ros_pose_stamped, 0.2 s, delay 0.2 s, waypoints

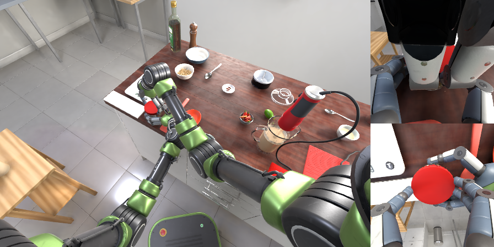R 646 69 64, -1 0 -100, -67 -75 0, 75, tips 0 -45 145, 12 47 147, -12 47 146. L 645 65 24, 71 65 -29, 67 -74 -1, 68, tips 0 42 145, 12 -43 147, -12 -43 147. Base. Head -9 56. Camera 105 -10 696, 55 -8 -83, -15 -99 0
right_pose: {position: {x: 0.6458, y: 0.0692, z: 0.0638}, orientation: {x: 0.934, y: -0.357, z: -0.003, w: 0.001}}
right_gripper: {position: 0.0749}
right_thumb: {thumb_x: 0.0000, thumb_y: -0.0453, thumb_z: 0.1450}
right_index: {index_x: 0.0115, index_y: 0.0467, index_z: 0.1466}
right_middle: {middle_x: -0.0115, middle_y: 0.0466, middle_z: 0.1464}
left_pose: {position: {x: 0.6449, y: 0.0652, z: 0.0237}, orientation: {x: -0.749, y: -0.288, z: -0.555, w: 0.219}}
left_gripper: {position: 0.0679}
left_thumb: {thumb_x: 0.0000, thumb_y: 0.0418, thumb_z: 0.1447}
left_index: {index_x: 0.0115, index_y: -0.0430, index_z: 0.1465}
left_middle: {middle_x: -0.0115, middle_y: -0.0434, middle_z: 0.1466}
base: {forward: 0.0000, left: 0.0000, turn_left: 0.000}
head: {pan: -0.149, tilt: 0.979}

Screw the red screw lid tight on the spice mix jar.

right_pose: {position: {x: 0.6453, y: 0.0696, z: 0.0647}, orientation: {x: 0.935, y: -0.355, z: -0.001, w: 0.003}}
right_gripper: {position: 0.0610}
right_thumb: {thumb_x: 0.0000, thumb_y: -0.0463, thumb_z: 0.1450}
right_index: {index_x: 0.0115, index_y: 0.0478, index_z: 0.1465}
right_middle: {middle_x: -0.0115, middle_y: 0.0476, middle_z: 0.1464}
left_pose: {position: {x: 0.6444, y: 0.0658, z: 0.0240}, orientation: {x: -0.749, y: -0.289, z: -0.554, w: 0.219}}
left_gripper: {position: 0.0539}
left_thumb: {thumb_x: 0.0000, thumb_y: 0.0146, thumb_z: 0.1389}
left_index: {index_x: 0.0115, index_y: -0.0192, index_z: 0.1432}
left_middle: {middle_x: -0.0115, middle_y: -0.0205, middle_z: 0.1436}
base: {forward: 0.0005, left: 0.0006, turn_left: 0.000}
